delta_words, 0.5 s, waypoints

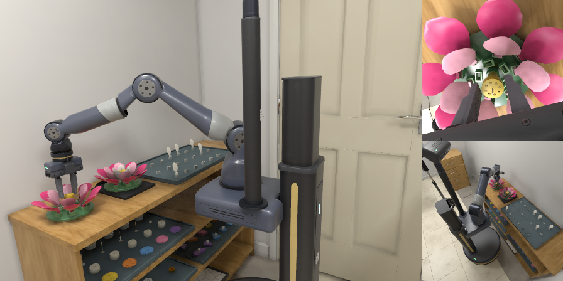R -525 392 976, 0 100 -1, 60 1 80, 37. Base. Camera 468, -1 22 97, 100 4 0

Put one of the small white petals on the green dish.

R right 7 up 51 away 11 tipaway 0 open 3 B500500500
